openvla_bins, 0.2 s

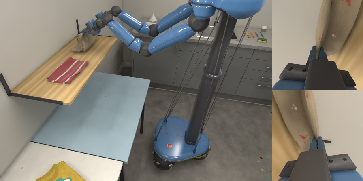R -338 -507 1486, -86 31 41, -48 -75 -45, 7. L -372 -406 1362, -83 24 50, 49 74 46, 14. Base. Camera 1851, 2 -78 -62

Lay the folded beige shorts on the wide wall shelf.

134 138 134 127 130 126 3 135 138 134 127 130 125 20 128 128 128
